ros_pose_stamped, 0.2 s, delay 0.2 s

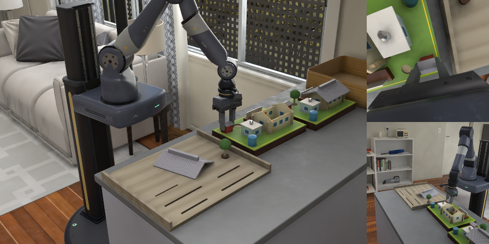R 469 166 54, 5 -7 -100, -19 -98 6, 39. Base. Camera 1328 -1075 822, -59 68 -44, 76 64 -3
pose: {position: {x: 0.4687, y: 0.1662, z: 0.0542}, orientation: {x: 0.994, y: -0.095, z: 0.030, w: 0.033}}
gripper: {position: 0.0390}
base: {forward: 0.0000, left: 0.0000, turn_left: 0.000}

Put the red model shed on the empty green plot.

pose: {position: {x: 0.4703, y: 0.1641, z: 0.0507}, orientation: {x: 0.996, y: -0.095, z: 0.001, w: -0.002}}
gripper: {position: 0.0284}
base: {forward: 0.0000, left: 0.0001, turn_left: 0.000}
